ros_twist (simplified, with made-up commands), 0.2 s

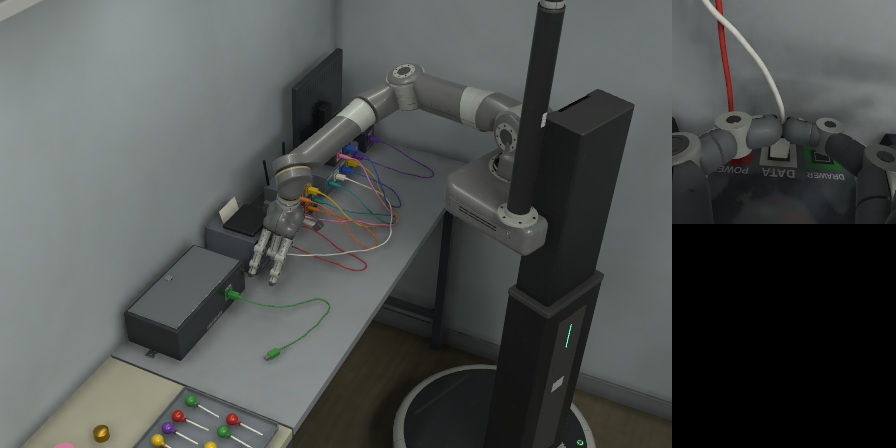R 506 385 46, 14 5 -99, -41 91 -1, 0, tips 0 -14 158, 30 107 170, 0 9 160, -30 108 170. Base. Camera -972 1521 1523, 60 -54 -60, -66 -75 1

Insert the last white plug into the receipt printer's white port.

twist: {linear: {x: 0.000, y: 0.000, z: 0.000}, angular: {x: 0.00, y: 0.00, z: 0.00}}
gripper: {position: 0.005}
thumb: {thumb_x: 0.000, thumb_y: -0.026, thumb_z: 0.006}
index: {index_x: 0.000, index_y: 0.060, index_z: -0.043}
middle: {middle_x: 0.000, middle_y: 0.035, middle_z: 0.008}
ring: {ring_x: 0.000, ring_y: 0.060, ring_z: -0.044}
cmd_vel: {linear: {x: 0.000, y: 0.000}, angular: {z: 0.00}}
